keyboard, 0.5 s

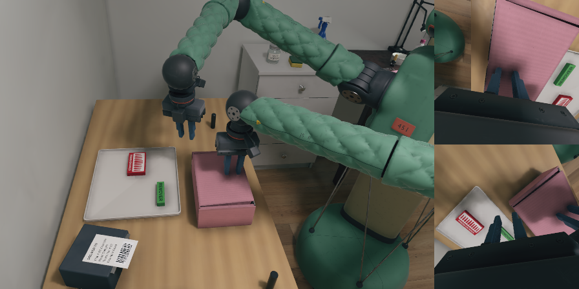R -50 547 745, 9 99 9, 95 -6 -32, 23. L 90 599 655, -2 100 0, -99 -2 -16, 24. Base. Camera 702, 5 61 79, 100 -8 0

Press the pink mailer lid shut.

R> d37 r8 w5 k4 q19 j4 L> d1 f1 x1
